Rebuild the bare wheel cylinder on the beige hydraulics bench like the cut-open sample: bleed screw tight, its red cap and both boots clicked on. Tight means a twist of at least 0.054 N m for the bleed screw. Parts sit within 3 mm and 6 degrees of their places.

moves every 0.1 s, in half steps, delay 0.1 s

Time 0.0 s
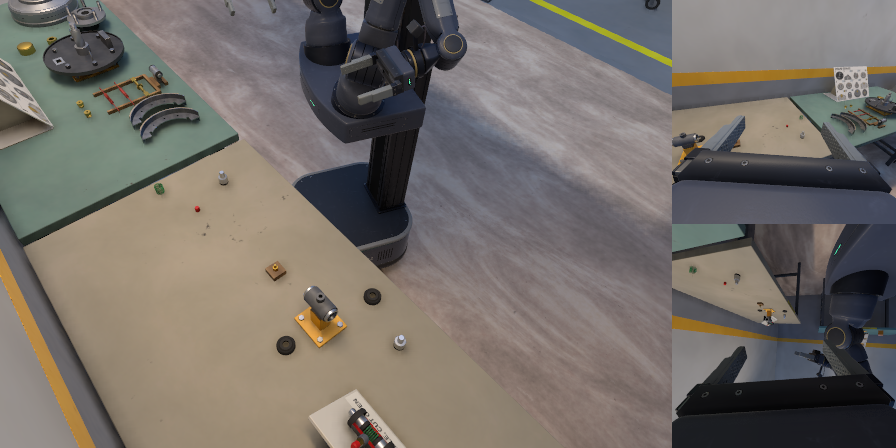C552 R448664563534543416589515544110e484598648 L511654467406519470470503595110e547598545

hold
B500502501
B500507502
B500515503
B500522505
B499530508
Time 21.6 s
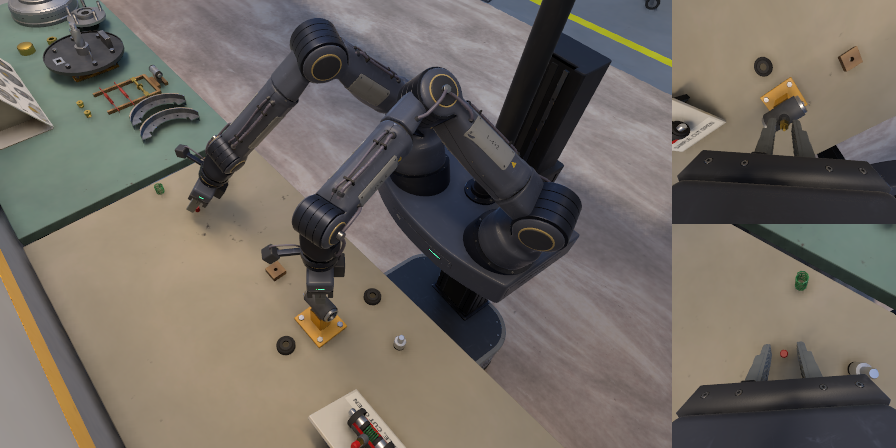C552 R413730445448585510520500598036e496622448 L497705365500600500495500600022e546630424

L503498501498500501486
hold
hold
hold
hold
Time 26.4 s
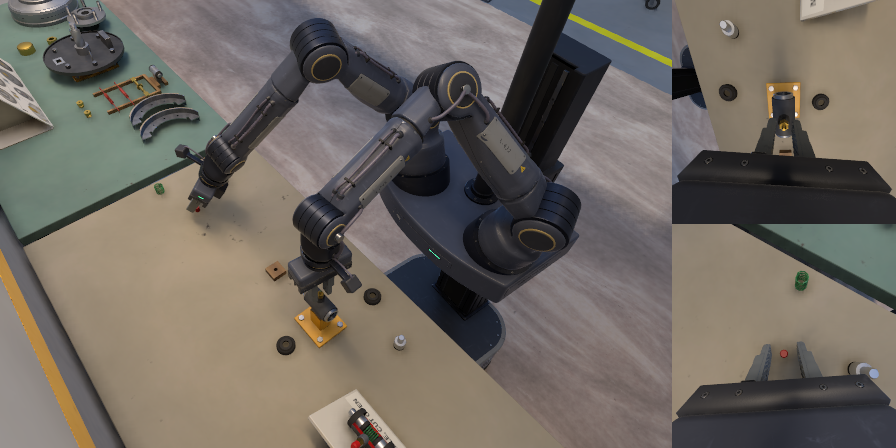C552 R413730445448585510520500598036e496622448 L497705365500600500422500438022e550621417

L503500501500394500500
L503500501501394502500
L504500499501394502500e492512506
L503498498500392500500e498500497
L503498498500394500500e498502497
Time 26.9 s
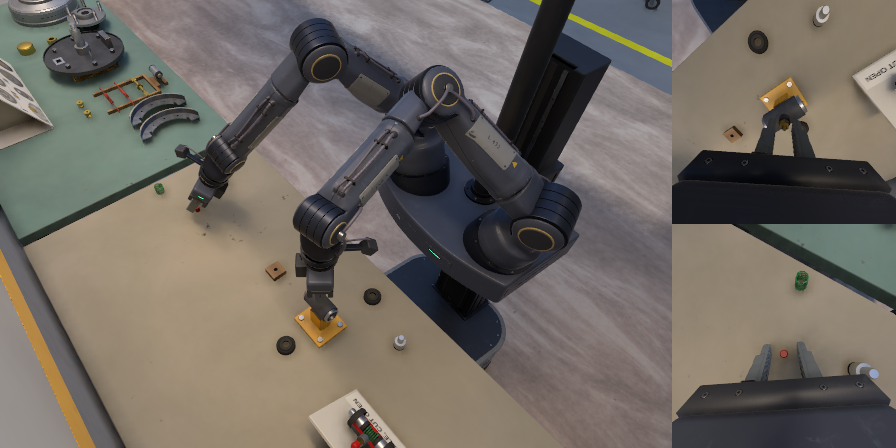C552 R413730445448585510520500598036e496622448 L497705365500600500511500401022e547628423

L502500499500392500500e498502497
L503500501500392500500e497502499
L503498501501392502500e499502498
L504498499501394502500e499500496
L503498498500394500500e497502499
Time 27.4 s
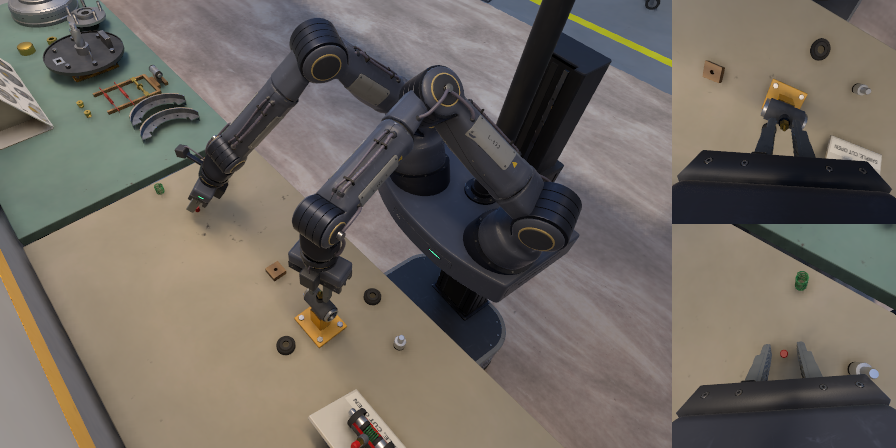C552 R413730445448585510520500598036e496622448 L497705365500600500590500456022e547628423

L502498499500392500500e498500497
L503500501500392500500e501496494
L503498501501392502500e501500497
L503498501501392502500e499500498
L503500501500392500500e497502499
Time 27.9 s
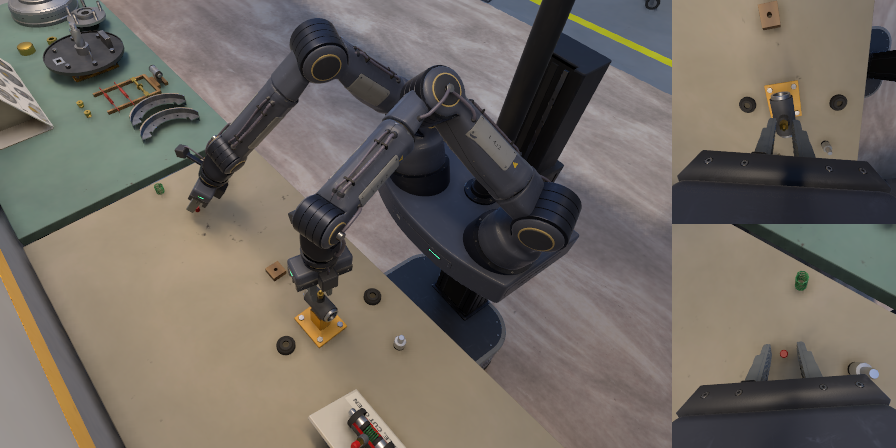C552 R413730445448585510520500598036e496622448 L497705365500600500585500552022e547628423

L503500498500390500500e498500497
L503500498500394500500e498500497
L503498501500400500500e497502499
L503498501500438500500
hold
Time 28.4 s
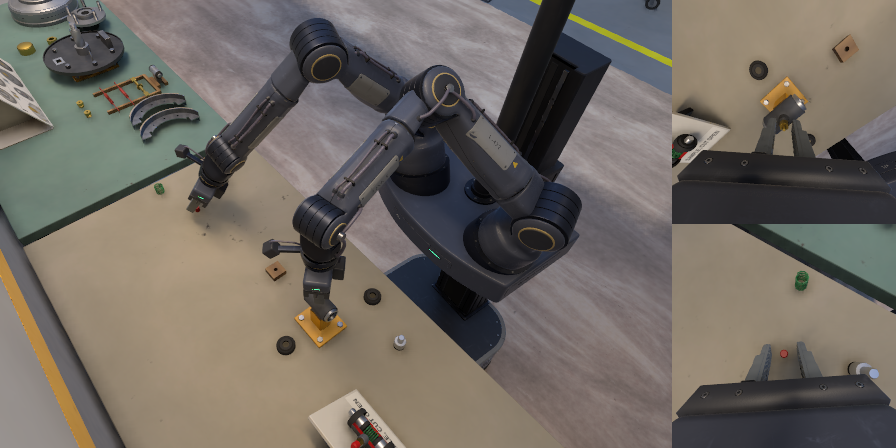C552 R413730445448585510520500598036e496622448 L497705365500600500503500600022e547628423

hold
L502498499500500500486
hold
hold
hold
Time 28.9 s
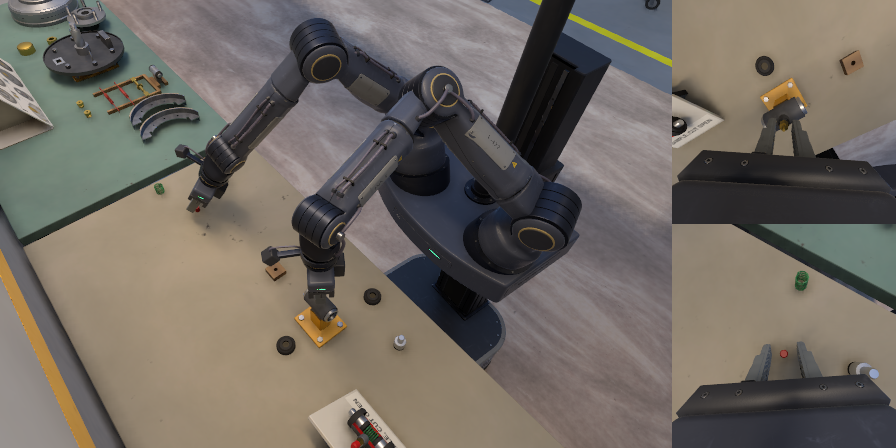C552 R413730445448585510520500598036e496622448 L497705365500600500493500600022e546628423

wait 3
L503498501500500500496
hold
hold
L504500499501544502500
L504500499501590502500
L504500499500606500500
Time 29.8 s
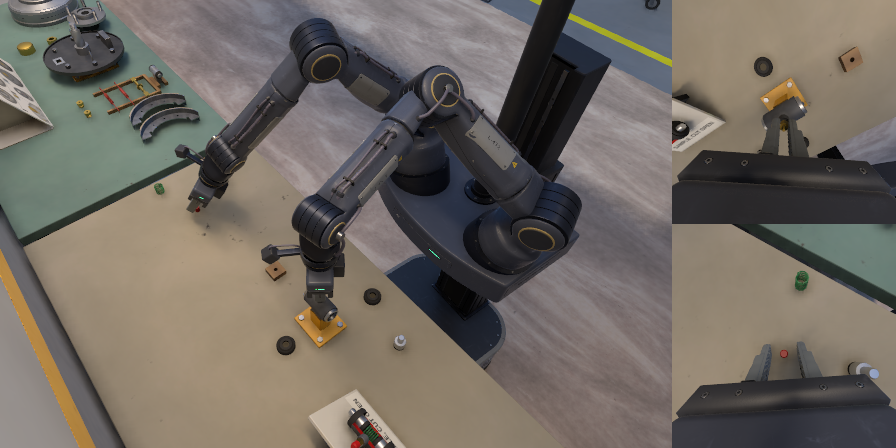C552 R413730445448585510520500598036e496622448 L497705365500600500506500600011e547627422

L504500499500606500500
L504500499500608500500
L504500499500608500500e516470463
L503500498500608500500
L503500498500606500500
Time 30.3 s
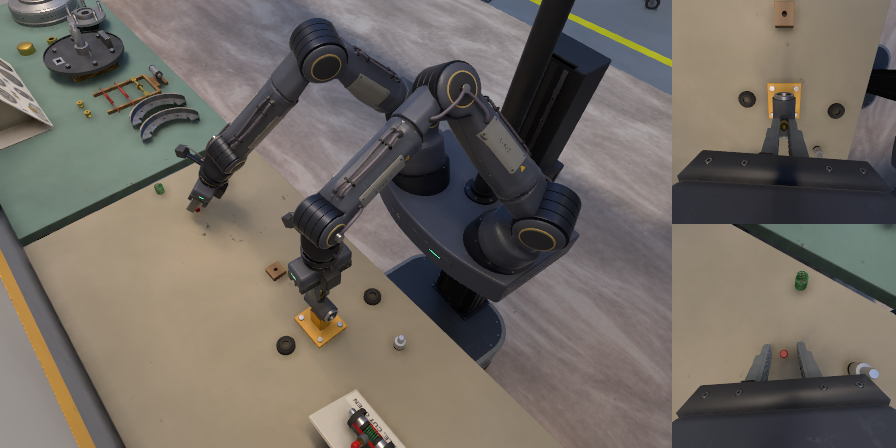C552 R413730446448585510520500598036e496622448 L497705365500600500587500548011e551619415

L503500498500608500500
L502500499500606500500e505490479
L502500499500610500500e500500493
L502500499500610500500e497504499
L502500499500608500500e497502499
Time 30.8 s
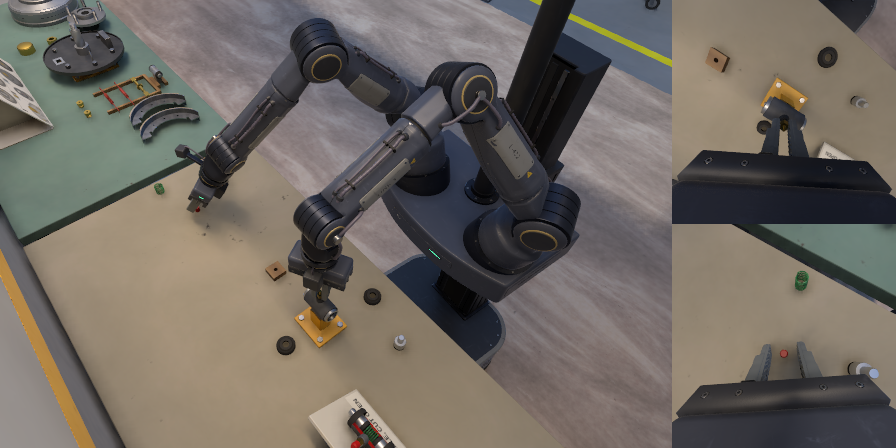C552 R413730445448585510520500598036e496622448 L497705365500600500588500452011e554615409

L502500499498606501500e497500499
L502500499498608501500e497502499
L502500499500608500500e496504501
L502500499500608500500e497502499
L502500499498606501500e499500498
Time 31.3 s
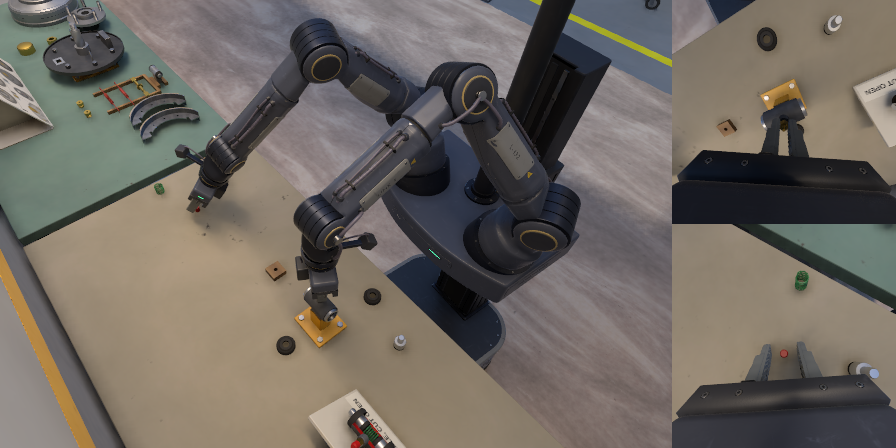C552 R413730445448585510520500598036e496622448 L497705365500600500506500400011e554615408

L502500499498606501500e497502499
L502500499500608500500e497504502
L500500500500608500500e496506505
L501500502500606500500e497504502
L501500502500608500500e498502501
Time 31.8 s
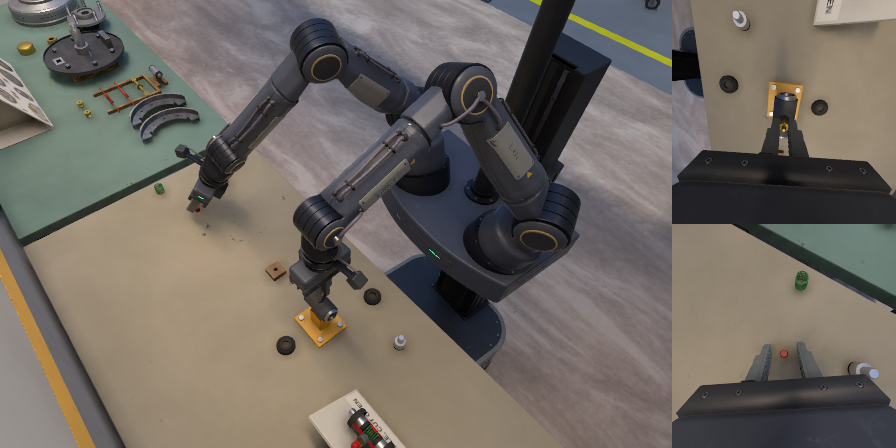C552 R413730445448585510520500598036e496622448 L497705365500600500419500441011e554615409

L503500501500608500500e498502501
L503500501500606500500
L503500501500600500511
L503500501501562502500
L503500501501524502500e499500496
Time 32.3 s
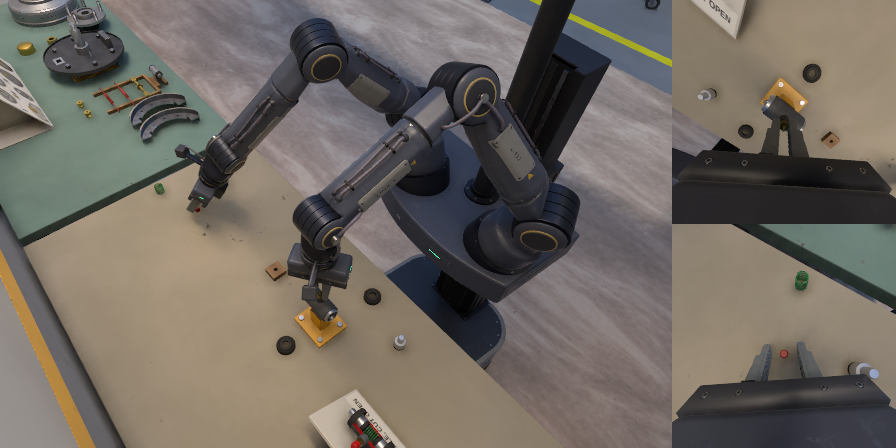C552 R413730445448585510520500598036e496622448 L497705364500600500406500535011e555613406

hold
hold
hold
L502498499500492500500
L503498501500458500500
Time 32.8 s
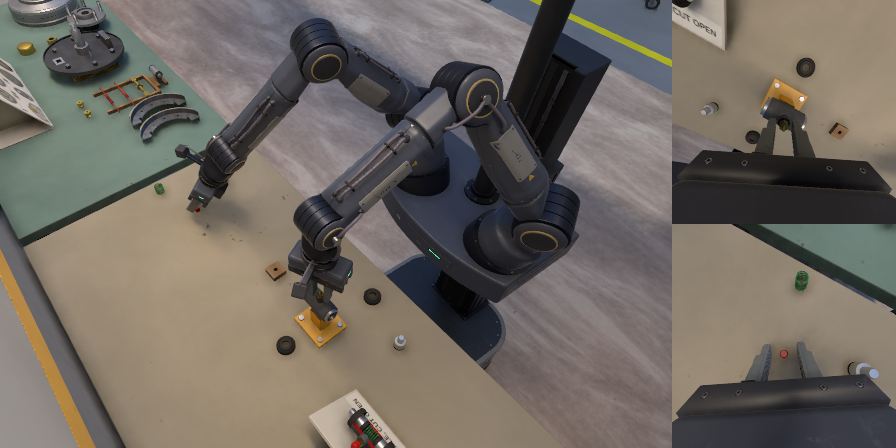C552 R413730445448585510520500598036e496622448 L497705365500600500410500544022e555613405

L503498501500420500500
L503498501500400500500
L502498499500396500500
L503498501500400500500
L503500501500400500500
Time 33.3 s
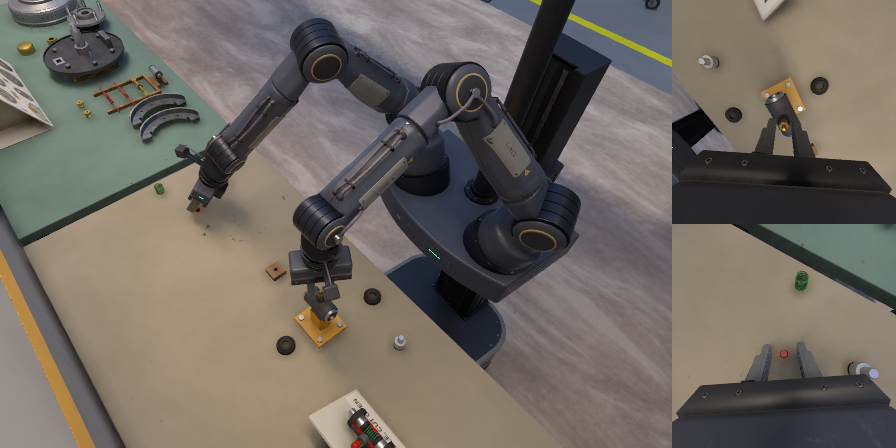C552 R413730445448585510520500598036e496622448 L497705365500600500403500477022e553617412

L503500501500400500500
L503498498500398500500
L502498499500400500500
L503500501500400500500
L503500501500400500500
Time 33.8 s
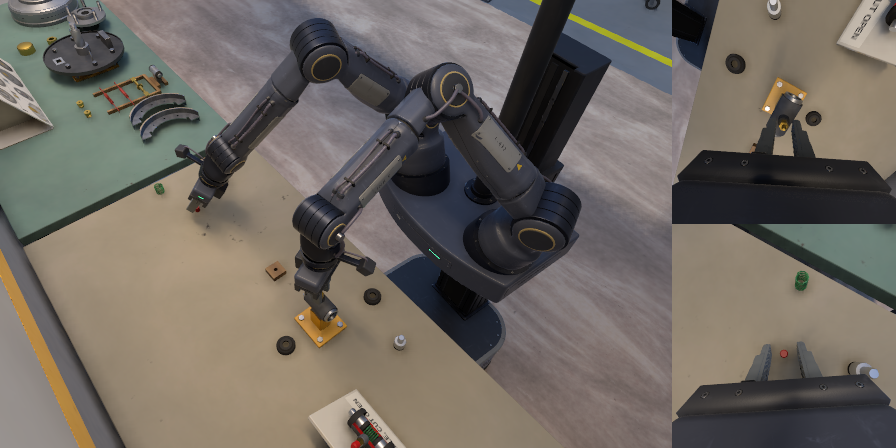C552 R413730445448585510520500598036e496622448 L497705365500600500463500407022e549624420

L503498498501396502500e491516508
L503498498501396502500e495508503
L504500499500400500500e497502499
L503500501500398500500e499500498
L502498499500400500500e499502498
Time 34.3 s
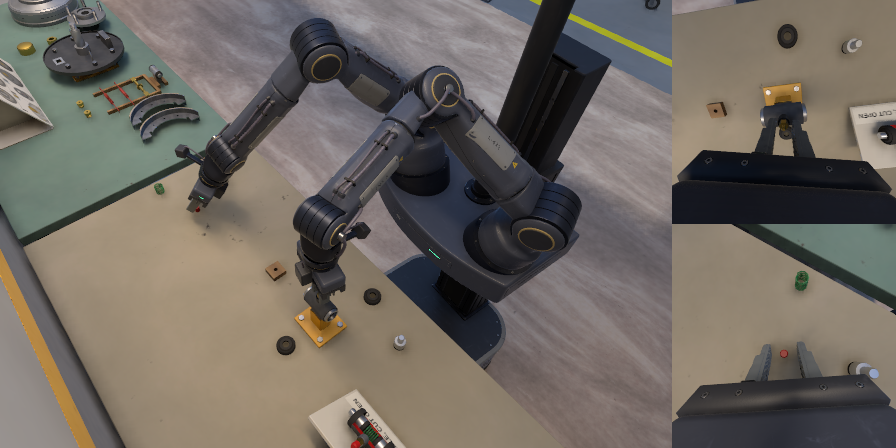C552 R413730445448585510519500598036e496622448 L497705365500600500554500416022e547628423

L502498499500400500500e499498496
L503500501500398500500e498500497
L503498501501398502500e499500498
L504498499501400502500e499498496
L503498498500396500500e499502498
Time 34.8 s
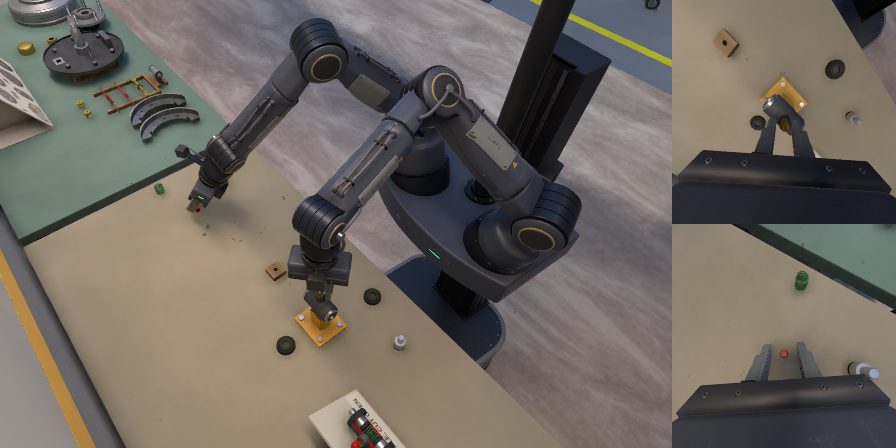C552 R413730445448585510520500598036e496622448 L497705365500600500600500493022e547628423

L502500499500404500500e496506501
L503500501500442500500
L503498501500478500500
hold
L502498499500500500486
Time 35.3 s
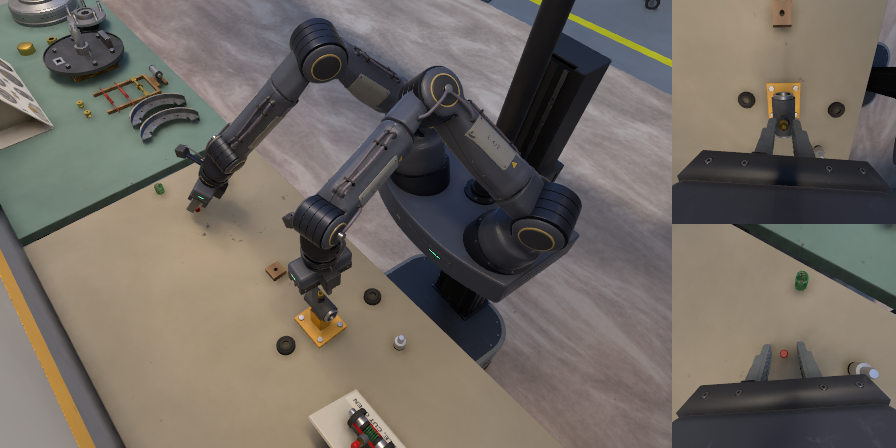C552 R413730445448585510520500598036e496622448 L497705365500600500583500556022e546629423

hold
hold
hold
hold
hold
hold
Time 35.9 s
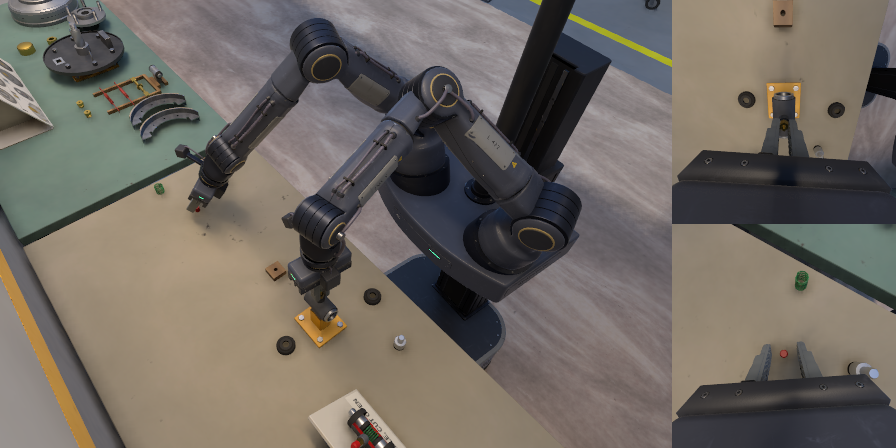C552 R413730445448585510520500598036e496622448 L497705365501600500583500556011e546629423

L503498501501500502496
hold
hold
L503500501500544500500
L502500499500588500500
L502500499500606500500
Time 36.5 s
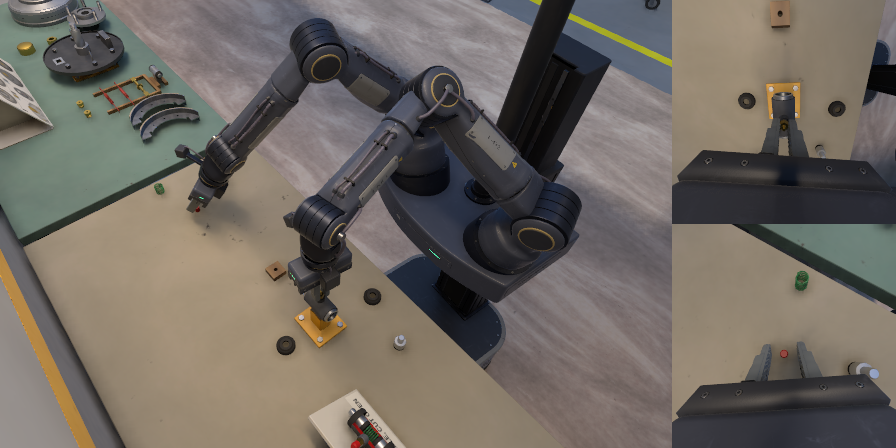C552 R413730445448585510520500598036e496622448 L497705365500600500589500546011e547628422

L502500499500606500500
L502500499500602500500
L502500499500602500500
L502500499501604502500
L502500499501604502500e516472460
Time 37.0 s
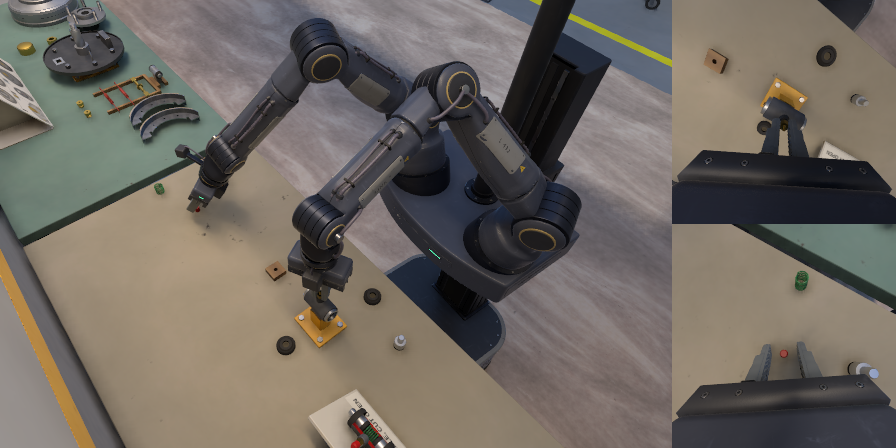C552 R413730445448585510520500598036e496622448 L497705365501600500587499451011e551620415

L502500499500606500500
L502500499500604500500e509486477
L502500499500604500500e502496492
L502500499500604500500e499500498
L502500499501606502500e499500498
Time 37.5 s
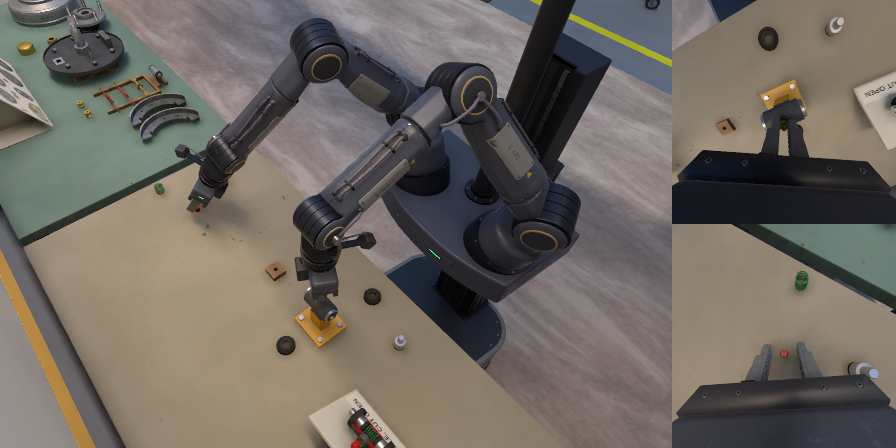C552 R413730445448585510520500598036e496622448 L497705365500600500509500400011e554615408

L502500499501604502500e498502501
L502500499498604501500e498504504
L502500499498606501500e498502501
L503500501500604500500e499500498
L503500501500600500500e497504502
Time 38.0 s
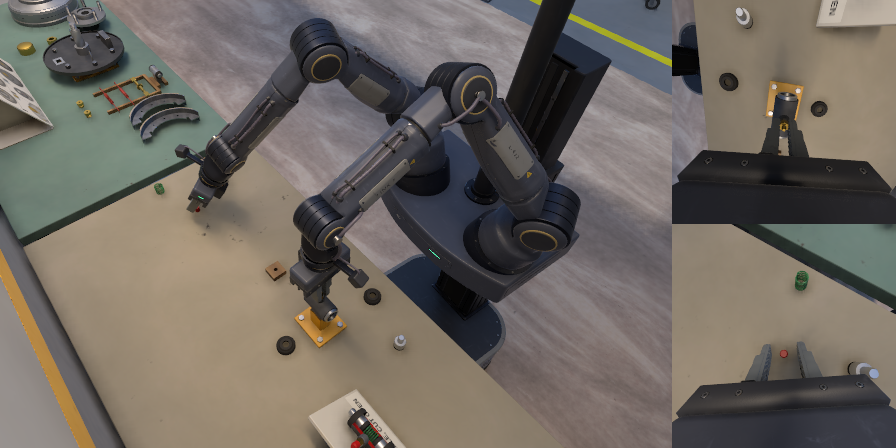C552 R413730445448585510520500598036e496622448 L497705365500600500422500438011e554615408

L503500501500580500500
L503500501500558500500e497502499
L503500501500550500500e494506506
L503500501500546500504
L503500501500528500500
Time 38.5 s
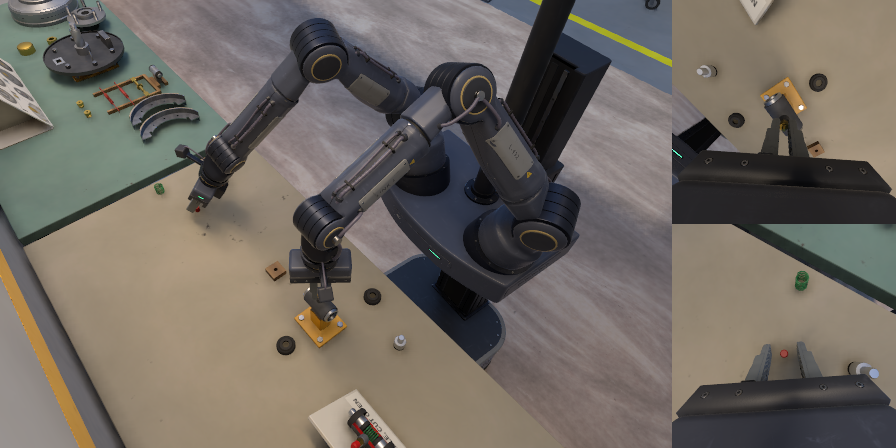C552 R413730445448585510520500598036e496622448 L497705365500600500400500502012e554615409

hold
hold
hold
hold
R502510499 L502498499500502500512
R502524499
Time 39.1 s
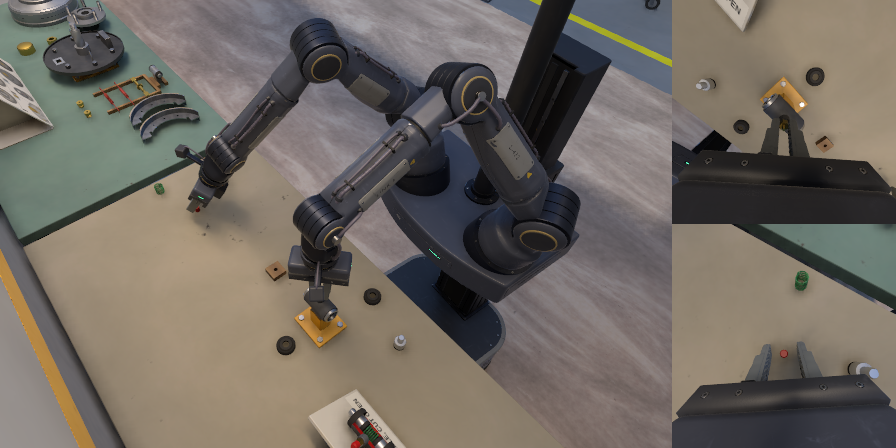C552 R413730445448585510520500598036e496622448 L497705365500600500401500514012e554615408

R502522499
R502512499
hold
hold
R502498499500500500472
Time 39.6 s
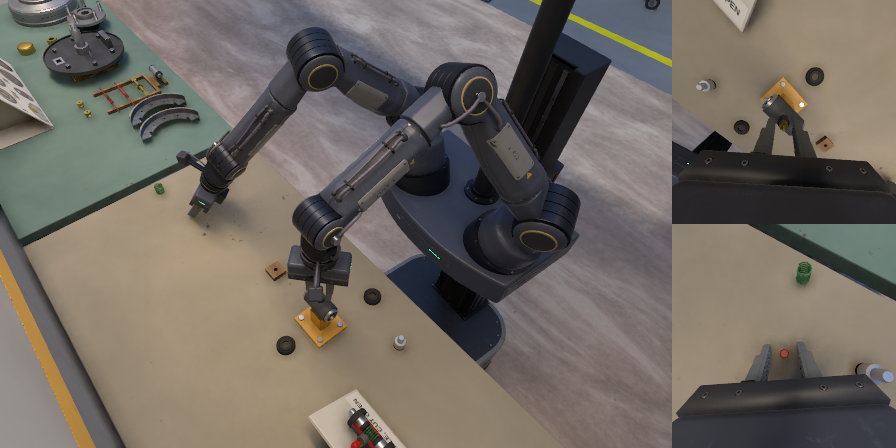C552 R413735445448585510519500598036e494625446 L497705365500600500401500515024e554615408

L503500501
hold
R503498501
hold
hold
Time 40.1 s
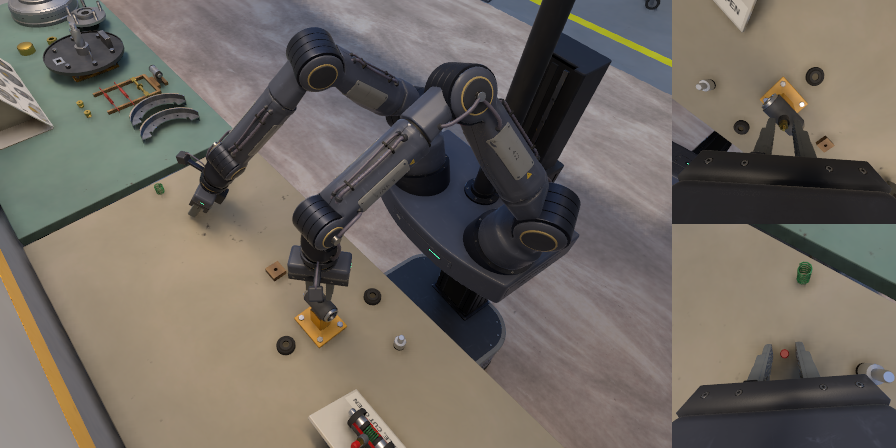C552 R413735445448585510519500598025e494625446 L497706365500600500401500515024e554615408

hold
hold
R503498501500500500495
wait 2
R503484498500496500500 L503484501498494501500
R507468496501490497500 L504470499498486501500
R522456483501482494500 L511460498497472502500
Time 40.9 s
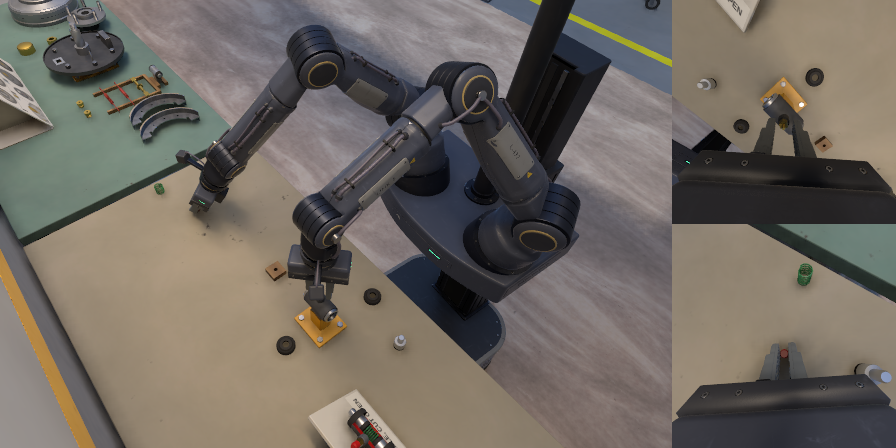C552 R413733445448585509517500598012e494624447 L497704365500600499401500512024e555614409

R537450465501474494500 L518460495493454504514
R555444446501472494500 L532472490491432508500
R567446435501472494500 L544490487489416512500
R575450428501472494500 L551502483490408514500e512514562
R575454428501472494500 L551508483490408514500
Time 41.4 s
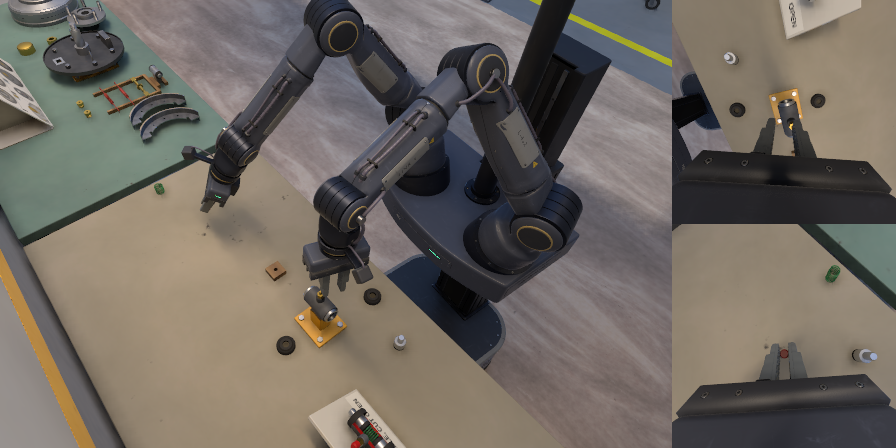C552 R426720433452588498494499600012e502613456 L504697362496599491411492456024e560612417

R575456428501470494500 L549514484491408518500
R576456427499470496500 L548516485492410520500
R576458427498472497500 L548518485493412522500e498534554
R575460425498472497500 L548520485493412526500e495540554
R576464427501472497500 L546520486495412528500e504524538
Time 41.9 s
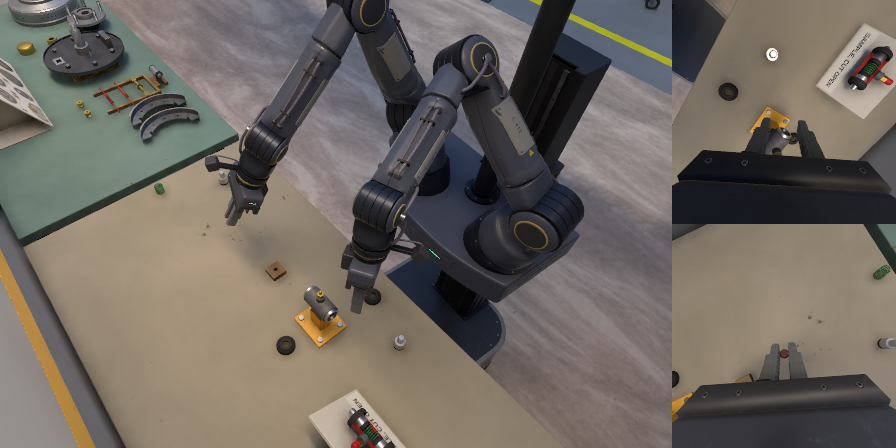C552 R446708413457589486467499594012e513604461 L517701358491597477477476406038e562619433

R578464426499470498500 L546522486496412529500e513506523
R578464426497470499500 L545524484498414533500e516500516
R578464426497472499500 L544526487497414536500e513502513
R578466426498472501500 L544528487498414537500e513498508
R578468426498472501500 L542528487498420537500e509494503
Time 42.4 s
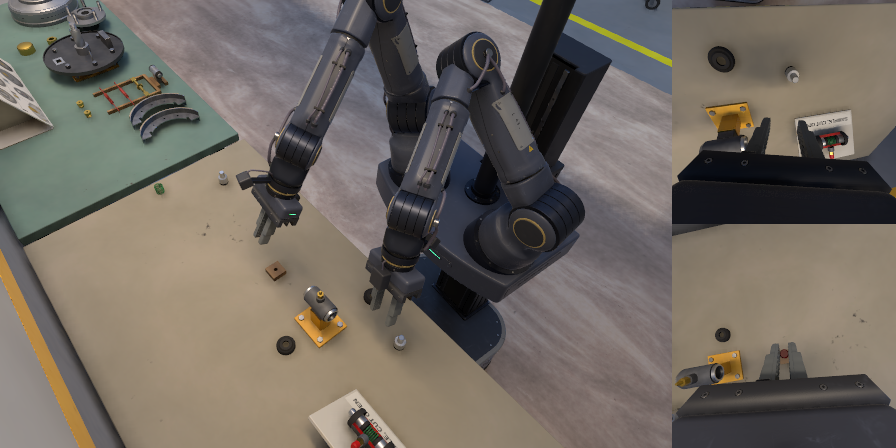C552 R466699393463589474443501582012e520601463 L529708354486592464560479423038e565622441

R578470423497470502500 L540532488501434533500e504490492
R575472425497472502500 L537534490502454525500e496492486
R578476423497472502500 L529540490501468516500e487494477
R580480425495470503500 L522542493499480510500e483490468
R569494437495472503500 L512534497499490506500e484490470
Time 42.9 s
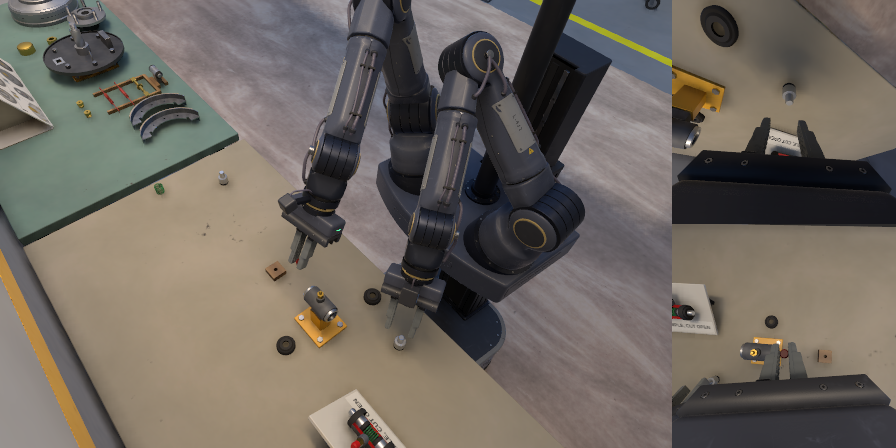C552 R487692372470588463423501564012e524600459 L538718351483589457592498461038e565620438

R555508449493472504500 L507526500499496503500e486494476
R530524473495476503500 L504516502
R512528492496482505500 L501508502
R504524499497488502500
R503516501498494501500 L501502502
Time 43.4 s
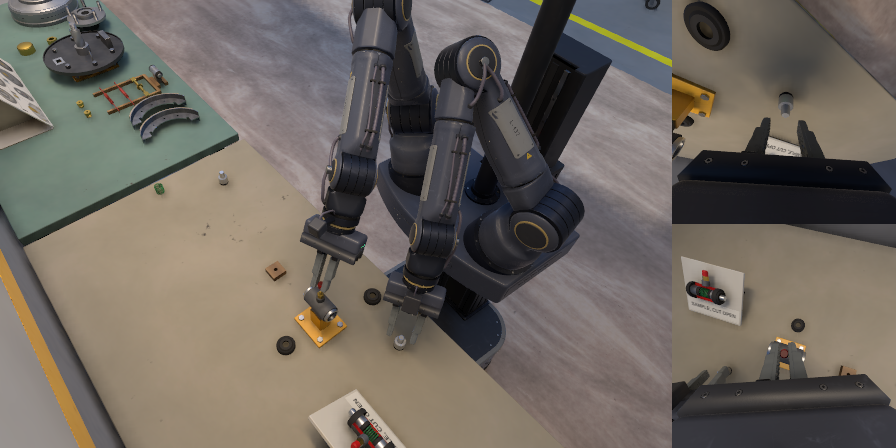C552 R497696363476585453411500546012e524601454 L539724350483588456593500464038e562619433

R501510502
R501506502
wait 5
R501500502 L501500502
hold
hold
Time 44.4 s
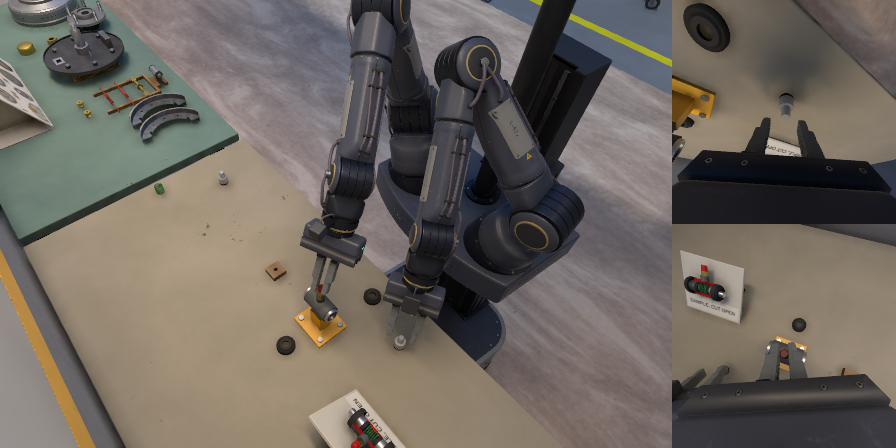C552 R496698363476585453410500544012e523602453 L539724351483588456593500463038e562619432

L501498502
hold
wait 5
R500506500
R500514500
R500516500
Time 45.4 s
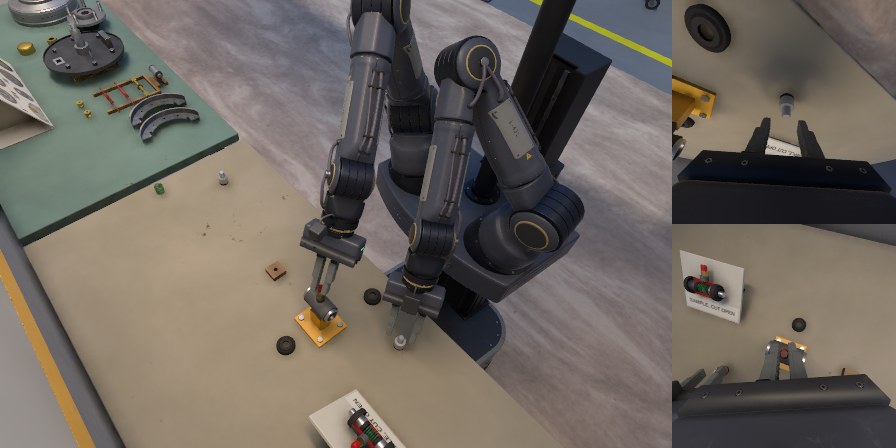C552 R496699363476585453410500544012e523602452 L539724351483588456593500463038e562619432

R503514501
R503512501
R503510501
R501512502
hold
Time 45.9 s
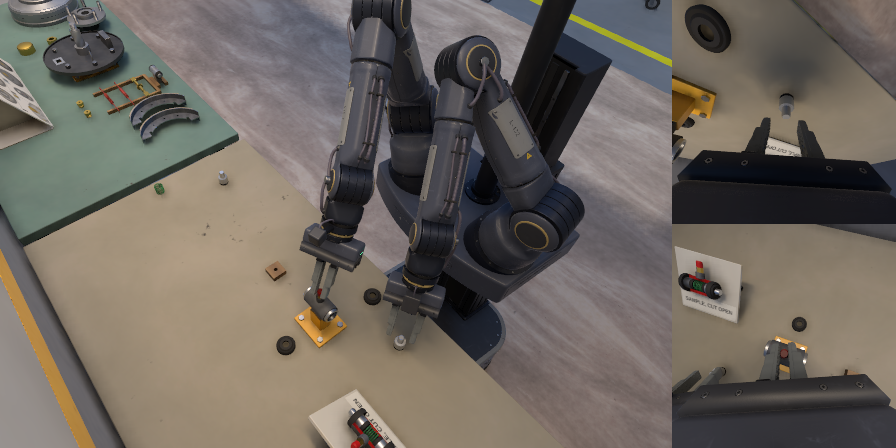C552 R496702363476584452410500545012e523603450 L539724351483588456593500463038e562619432

R501506502
R501500502
R501496502
R501494502
hold
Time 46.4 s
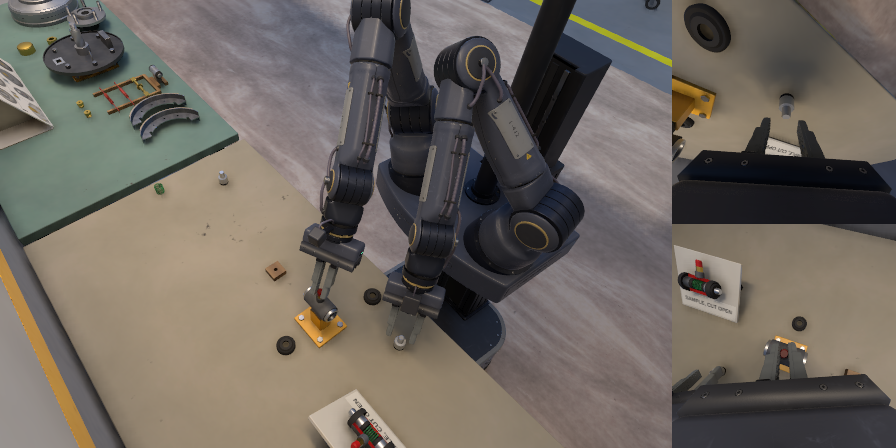C552 R496702363477585453410500544012e523603450 L539724351483588456593500463038e562619432

hold
R503492501500500500516 L502514499
L502528496
L505526497
R501494502 L504514499
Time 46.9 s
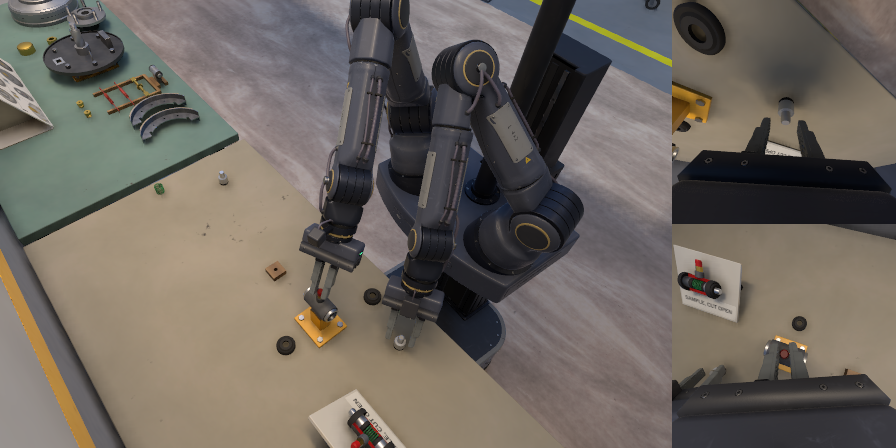C552 R496701363477585453410500544021e522603451 L539728350483588456593500463038e560618428

L503506501
hold
hold
L503498501500498500470
hold
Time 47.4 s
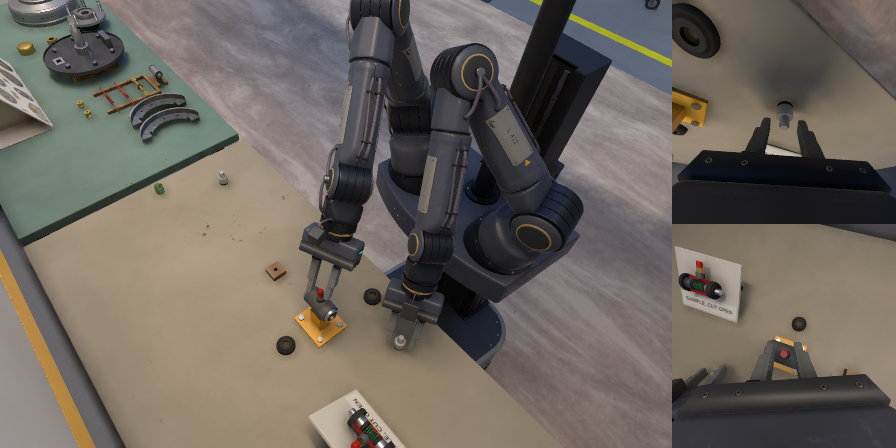C552 R496701363477585453410500544028e522603451 L539729350483588456593500463038e559617425

hold
hold
hold
hold
R503498501
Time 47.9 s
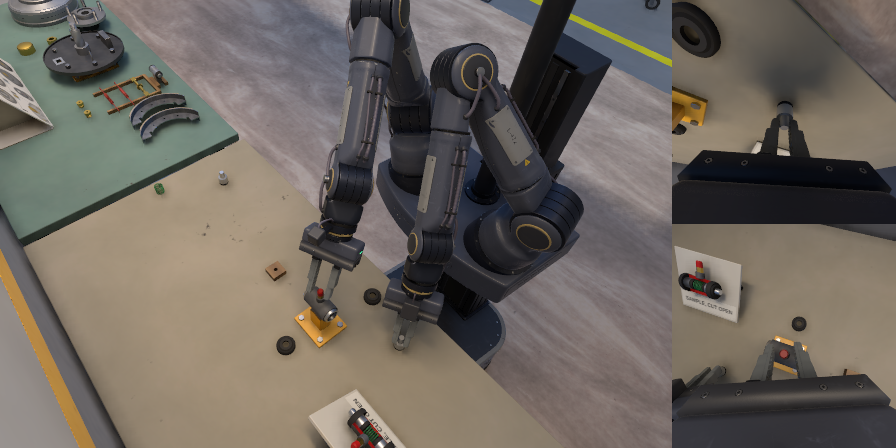C552 R496701363477585453410500545028e522603451 L539729350484588456593499464013e559617425

hold
L501500502501500502495
hold
hold
hold
R501486502500504500500 L501488502501502502500
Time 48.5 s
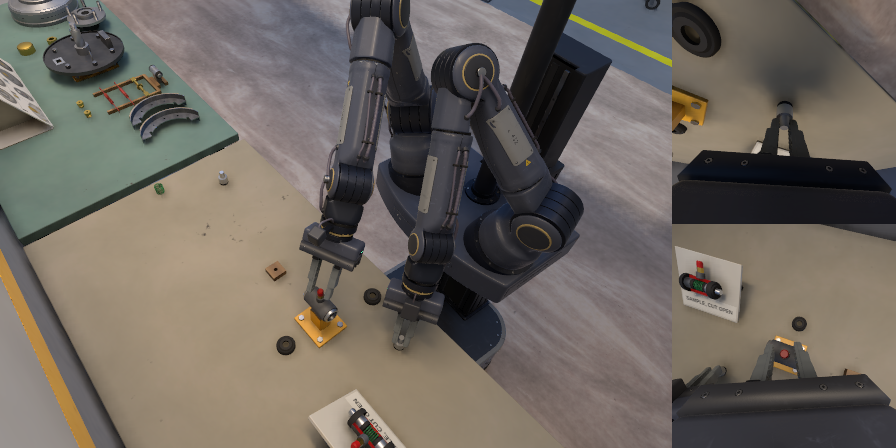C552 R496701363477585453410500545028e523603451 L539729350483588456593500464012e559617425

R498472504500510500500 L503472501502502503500
R482466519503512501500 L508450502506504508500
R461470538503512501518 L511434502508504516500
R439482556500514500500 L511426502513504527500
R428496565500514500500 L513428501518502534500
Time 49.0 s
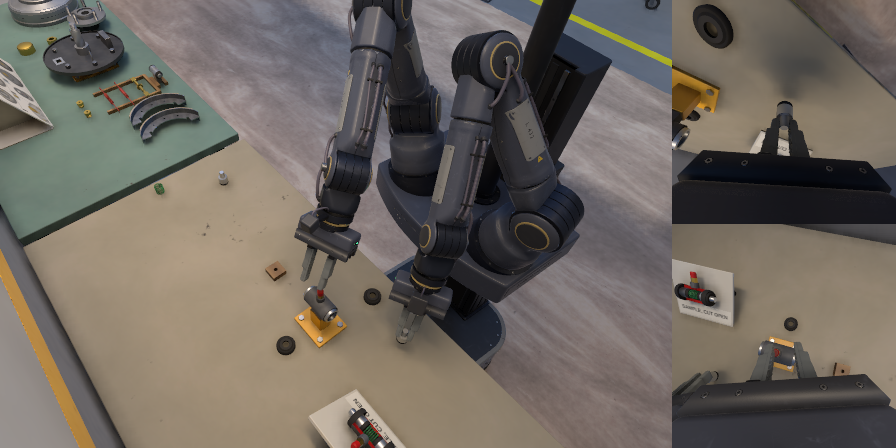C552 R492695367473586456414500552028e523601456 L540719350476589461592508462012e569609424

R422504570502514499500 L515436497523500538500
R421506572502514499500 L513444498528500541500e632450399
R421508572500514500500 L509454496532500544500e624470390
R423510571501514502500 L507462496536498546500e603488392
R422512570501514502500 L501472494538498542500
